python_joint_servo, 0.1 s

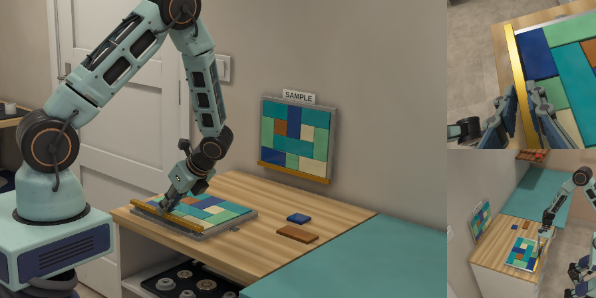R joints 24 40 14 122 -128 -40 -149, 426 95 54, 2 65 -76, 100 -2 1, 15. Torso joints 377. Base. Camera -573 -982 640, 72 63 -28, 66 -75 2
arm.servo_j([0.423, 0.701, 0.237, 2.130, -2.232, -0.702, -2.600])
arm.gripper.move(0.015)
torso.move(0.377)
base.move(0.000, 0.000, 0.000)

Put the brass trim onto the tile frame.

arm.servo_j([0.422, 0.705, 0.233, 2.124, -2.236, -0.710, -2.594])
arm.gripper.move(0.000)
